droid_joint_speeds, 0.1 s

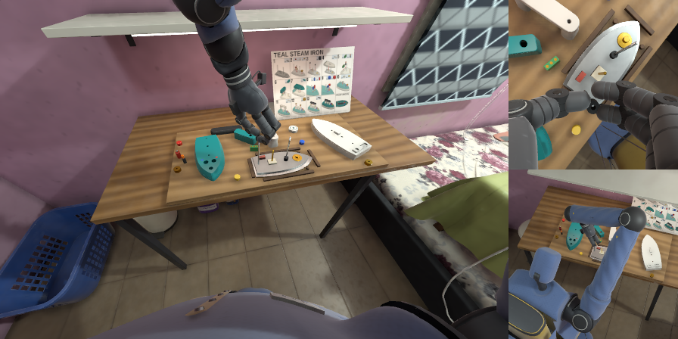R joints 142 7 -116 123 -69 33 -36, 563 2 156, 13 -29 -95, -64 -76 14, 4, tips 0 -15 159, 15 8 159, -15 15 160. Torso joints 466. Base. Head 3 48. Camera 133 1 480, 67 3 -74, 5 -100 0

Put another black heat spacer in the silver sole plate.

[-0.05, 0.02, -0.03, 0.03, 0.01, -0.08, 0.01, 1.00, 0.000, 0.000, 0.000, 0.000, 0.000, 0.000, 0.000, 0.000, 0.000, -0.001, 0.000, 0.000, 0.00, 0.00, 0.00]
